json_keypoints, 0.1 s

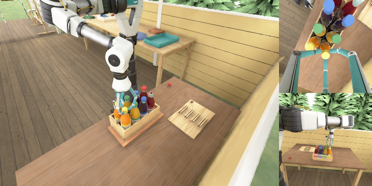R 591 -389 214, 3 1 -100, 99 13 3, 33, tips 0 -21 198, 19 12 199, -22 13 199. Base. Camera 1005 -591 721, -62 44 -66, 57 82 2
{"arm": {"points": [587.9, -390.3, 333.7, 565.0, -392.1, 212.9, 617.5, -385.2, 214.5], "thumb": [0.0, -21.2, 198.3], "index": [19.0, 11.8, 199.2], "middle": [-21.5, 12.8, 199.1]}, "base": [0.0, 0.0, 0.000]}

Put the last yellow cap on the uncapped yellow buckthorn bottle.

{"arm": {"points": [588.1, -390.5, 336.1, 564.1, -392.4, 215.3, 618.8, -385.2, 217.0], "thumb": [0.0, -24.2, 199.3], "index": [20.3, 12.5, 199.1], "middle": [-20.5, 12.8, 199.0]}, "base": [0.0, -0.2, 0.000]}
